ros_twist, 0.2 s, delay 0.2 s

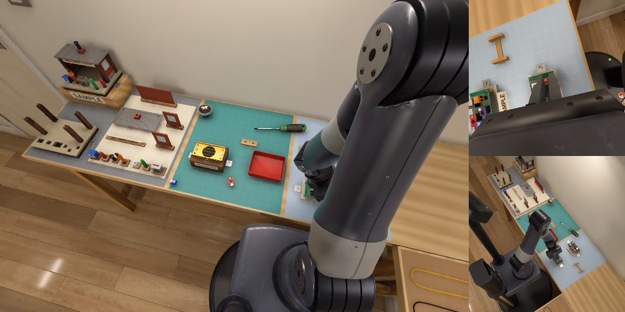R 316 -72 49, 2 -54 -84, -100 -1 -2, 11. Base. Head 14 60. Camera 5 170 706, 49 12 -86, 24 -97 0

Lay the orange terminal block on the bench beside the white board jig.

twist: {linear: {x: -0.005, y: -0.001, z: 0.011}, angular: {x: 0.00, y: 0.00, z: 0.00}}
gripper: {position: 0.000}
cmd_vel: {linear: {x: 0.000, y: 0.000}, angular: {z: 0.00}}
head: {pan: 0.00, tilt: 0.00}
